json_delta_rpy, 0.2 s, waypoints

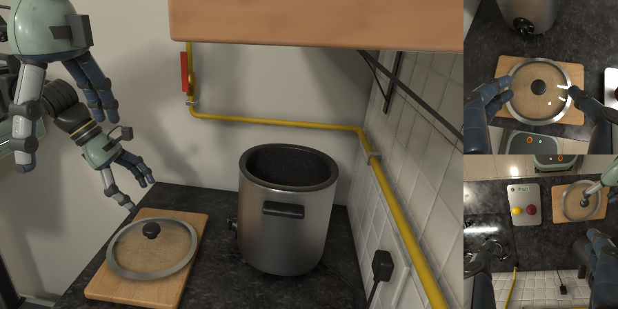R 647 -177 406, 0 0 -100, 0 100 0, 126, tips 0 -75 146, 12 74 147, -12 74 147. L 598 33 177, 55 6 -83, 12 -99 0, 79, tips 0 49 145, 12 -48 147, -12 -48 146. Camera 908 -484 552, -17 88 -44, 98 20 2

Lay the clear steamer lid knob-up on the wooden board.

{"right": {"position": {"x": -0.2, "y": 0.2, "z": -0.1}}, "left": {"position": {"x": -1.5, "y": 0.4, "z": 6.1}, "rotation": {"roll": 0.2, "pitch": 0.7, "yaw": 0.1}, "thumb": {"thumb_x": 0.0, "thumb_y": 1.5, "thumb_z": -0.4}, "index": {"index_x": 0.0, "index_y": 0.1, "index_z": 0.1}, "middle": {"middle_x": 0.0, "middle_y": -0.4, "middle_z": 0.2}}}
